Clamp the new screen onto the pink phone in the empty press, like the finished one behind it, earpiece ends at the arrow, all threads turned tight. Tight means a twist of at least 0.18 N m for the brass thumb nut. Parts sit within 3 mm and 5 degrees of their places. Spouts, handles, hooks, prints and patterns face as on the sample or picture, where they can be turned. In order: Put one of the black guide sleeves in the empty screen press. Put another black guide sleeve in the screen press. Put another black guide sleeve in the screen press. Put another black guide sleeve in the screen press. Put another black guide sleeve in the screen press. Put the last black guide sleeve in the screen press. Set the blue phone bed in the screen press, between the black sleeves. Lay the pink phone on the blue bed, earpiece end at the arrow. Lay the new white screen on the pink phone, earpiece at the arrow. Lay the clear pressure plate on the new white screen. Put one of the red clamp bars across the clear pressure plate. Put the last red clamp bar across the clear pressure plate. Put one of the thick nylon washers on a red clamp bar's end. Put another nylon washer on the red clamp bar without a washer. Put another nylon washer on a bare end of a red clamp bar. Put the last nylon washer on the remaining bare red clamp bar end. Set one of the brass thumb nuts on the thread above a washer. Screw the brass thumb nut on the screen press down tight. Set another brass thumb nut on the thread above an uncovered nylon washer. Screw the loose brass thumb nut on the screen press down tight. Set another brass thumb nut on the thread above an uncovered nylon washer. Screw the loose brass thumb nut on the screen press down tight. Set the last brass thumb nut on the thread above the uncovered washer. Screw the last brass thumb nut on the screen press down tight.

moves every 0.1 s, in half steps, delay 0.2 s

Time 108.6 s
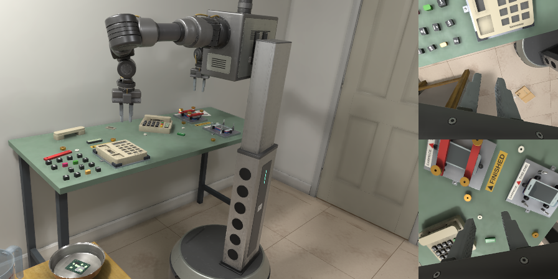C520 R507621777500600500597500476041e558528808 L426619602501600500597499523023e429527550

B491501420
B490501420
L500500500 B491501422
B491501424
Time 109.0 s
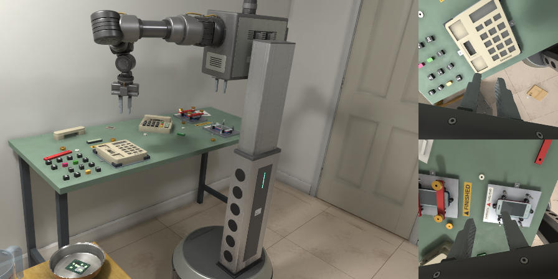C520 R546621782500600500587500451041e598528799 L420619635501600500600499496023e410527581

B491501427
B492501432
B493501438
B494500446
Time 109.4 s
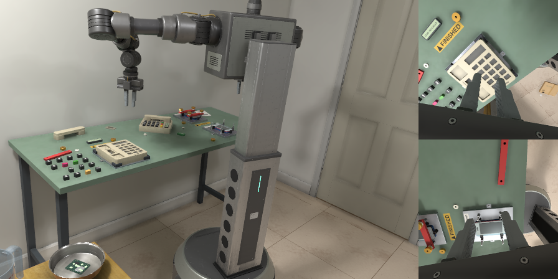C520 R574621778500600500576500435041e632528783 L422619659500600500597499476023e400527612

L498500498 B495500453
R496498499 B496500461
L498500498 B496500470
L500500498 B497500480
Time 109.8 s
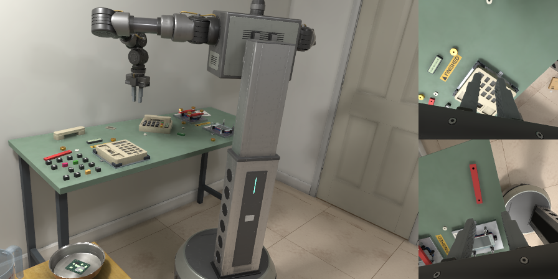C520 R595621772500600500564500423041e652528769 L426619678500600500592499461023e397527633

R498500500 B499500490
L499500496
R498500500500498500500
R498500500
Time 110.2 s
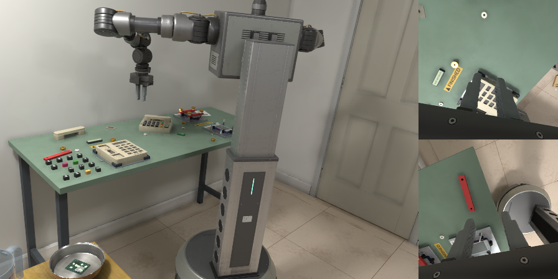C520 R601620769500600500560500420041e656528765 L428619684500600500590500456023e397527638

R500500500
hold
hold
hold
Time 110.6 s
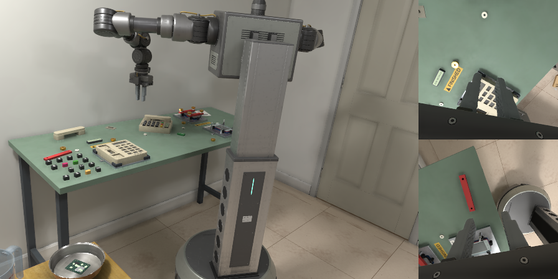C520 R601621769500600500561500421041e656528765 L428619684500600500590499456023e397527638

hold
R500504500 L500504500
R500514500e500514500 L500514500e500514500
R500528500e500528500 L500528500e500530500
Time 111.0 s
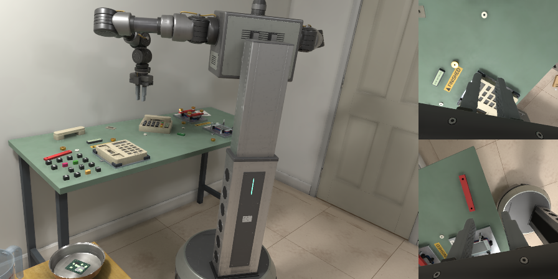C520 R601621769500600500561500421041e656528765 L428619684500600500590499456023e397527638

R500542500e500542500 L500542500e500542500
R500552500e500550500 L500552500e500546502
R500554500e500552500 L500554500e500546502
R500550500e500548500 L500548500e500544502
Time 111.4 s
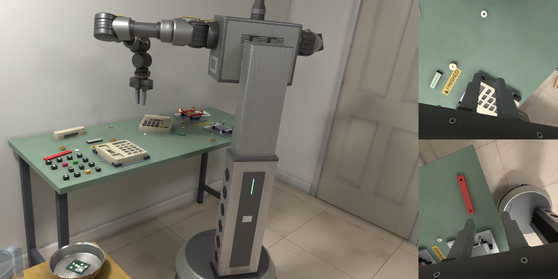C520 R601629769500600500561500421041e656536765 L428627684500600500590499456023e397534638

R500540500e500542500 L500540500e500542500
R500540500e500542500 L500540500e500544500
R500544500e500544500 L500544500e500546500
R500548500e500548500 L500548500e500548500
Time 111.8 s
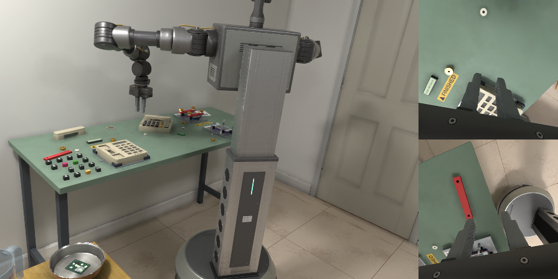C520 R601638769500600500561500421041e656545765 L428636684500600500590499456023e397543638

R500548500e500548500 L500550500e500548500
R500546500e500546500 L500546500e500548500
R501548498e500548500 L500546500e500548500
R500544498e500546500 L500544500e500548498
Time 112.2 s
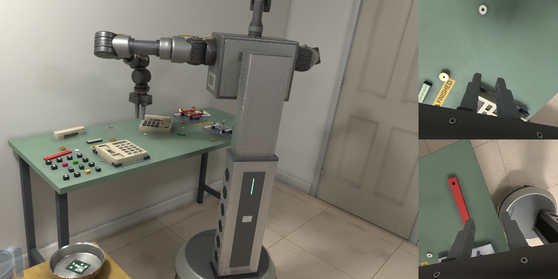C520 R601647769500600500561500421041e656555765 L428646684500600500590499456023e397553638

R500536500e502540500 L500536500e501548496
R500522502e502526500 L500522500e501532496
hold
R500500500
